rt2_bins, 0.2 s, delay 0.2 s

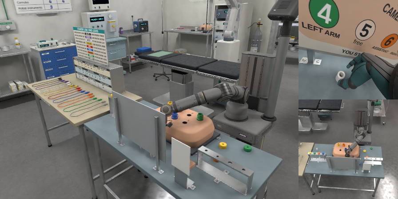R 674 -146 49, 17 30 -94, 86 -50 0, 26, tips 13 13 104, 13 65 105, 5 37 62. Base. Camera 1308 581 757, -60 -69 -40, -74 67 -4

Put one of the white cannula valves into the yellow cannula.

0 128 128 128 128 128 128 173 128 128 128 128 128 128 128 128 128 128 128 128
